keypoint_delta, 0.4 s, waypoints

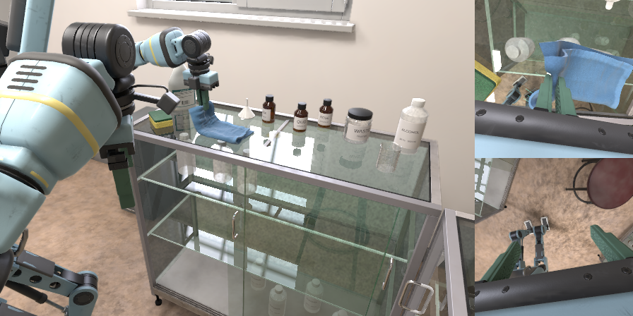R -184 305 456, 0 100 1, 28 1 -96, 110. L -114 411 1064, 5 100 8, 84 0 -54, 7. Camera 1453, 0 50 86, 100 0 0

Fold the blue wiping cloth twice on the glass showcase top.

R500500500 L470542518497500504504500500
